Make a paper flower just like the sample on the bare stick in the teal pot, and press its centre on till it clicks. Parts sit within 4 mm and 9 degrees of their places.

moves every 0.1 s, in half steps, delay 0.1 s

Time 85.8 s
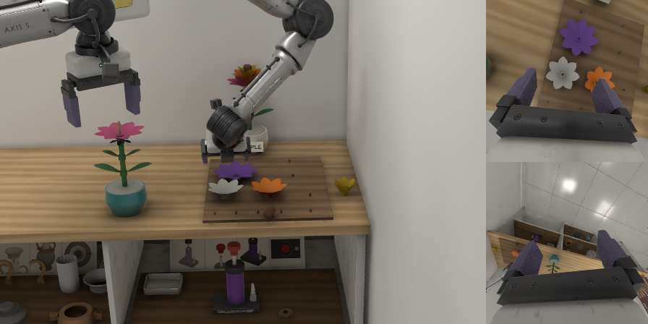C523 R439613566500600500415500447094e359577559 L483698725495570571600500507094e533611730

L594554520498534499500
L588550519501530498500e503500490
L567538511500524500500e503502488
L544524505498516499500
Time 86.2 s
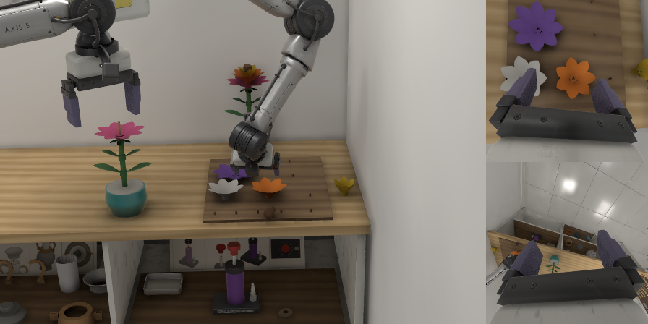C523 R439613566500600500415500447094e359577559 L502709730511570570599500484094e534611729

L519510505498508499500
L506502502
hold
hold
hold
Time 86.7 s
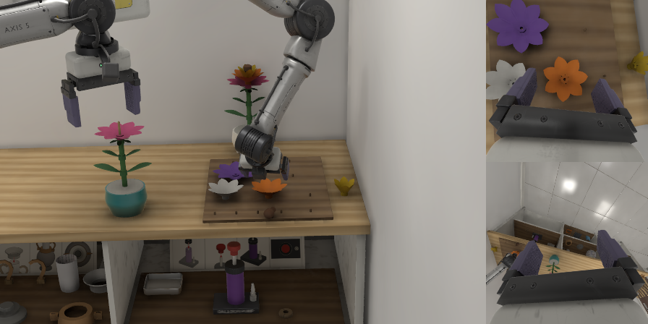C523 R439613566500600500415500447094e359577559 L506711730515571569598500478094e534611728

L501514498
L503528497501498498500
L503540497
L501544498
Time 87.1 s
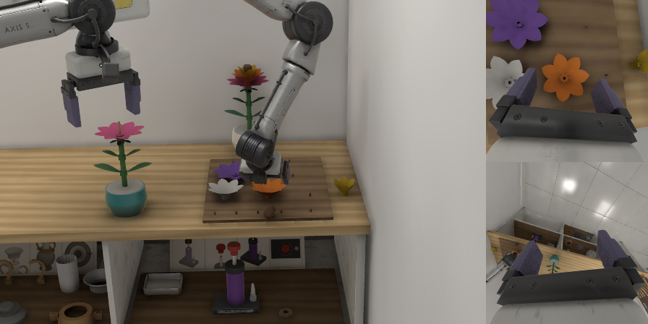C523 R439613566500600500415500447094e359577559 L507715730515571569598500479094e533613727

L500538500
L500526500
L500512500
L500504500
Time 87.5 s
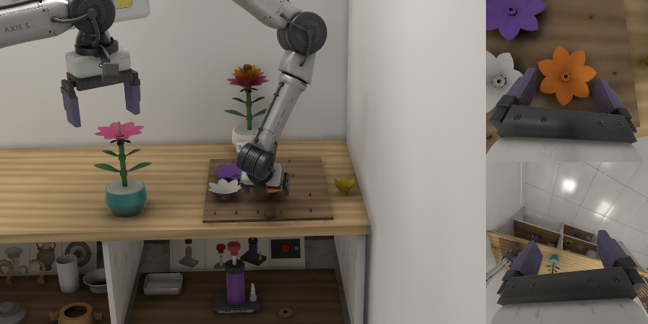C523 R439613566500600500415500447094e359577559 L507722730515571569598500479094e529618725

hold
hold
L500500500500500500492
hold
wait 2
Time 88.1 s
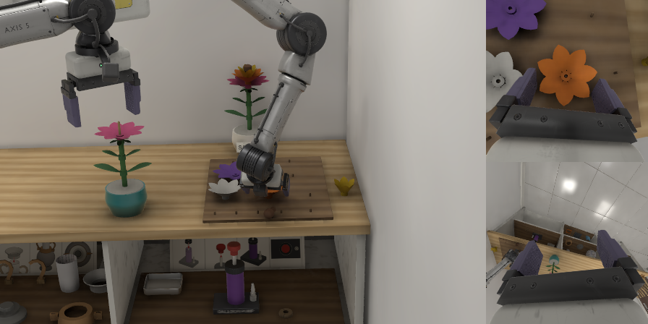C523 R439613566500600500415500447094e359577559 L507723730515571569598500479093e529618724

L500500500500500500492
hold
L500500500500500500492
hold
